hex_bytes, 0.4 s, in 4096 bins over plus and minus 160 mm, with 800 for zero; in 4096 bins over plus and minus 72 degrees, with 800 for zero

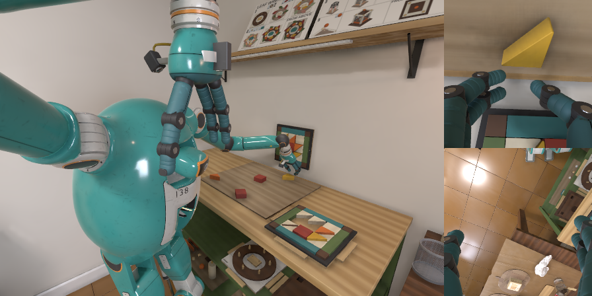R -33 83 292, 0 100 0, 39 0 92, 126, tips 0 -75 146, 12 74 147, -12 74 147. L 409 475 1134, 41 85 33, -62 0 78, 28, tips 0 24 145, 12 -22 147, -12 -22 147. Base. Camera 534, 0 28 96, 100 0 0

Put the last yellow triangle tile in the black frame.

80080080080080080000080080080080080080080080080082980A695800800800B65800800800800800800800800800800800800
